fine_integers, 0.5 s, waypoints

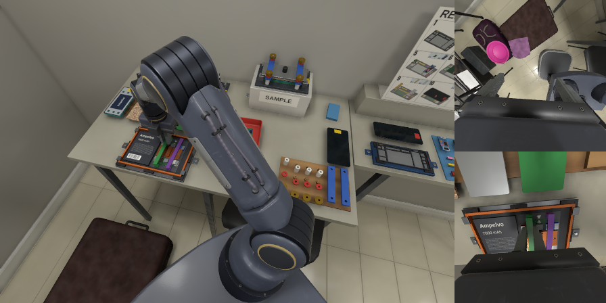R 545 -150 45, 0 0 -100, -77 -64 0, 12. L 276 406 365, 0 0 -100, 0 -100 0, 110. Base. Head -36 56. Camera 30 -41 673, 46 -33 -83, -59 -81 0
54496,-15000,4511,28419,-13370,-17,1177,27586,40640,36481,31400,-1,-33,11000,0,0,0,-6309,9699

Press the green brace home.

54630,-15094,3745,28543,-13283,-4,0,27572,40634,36484,31406,-2,-17,11000,-1,2,0,-6307,9699
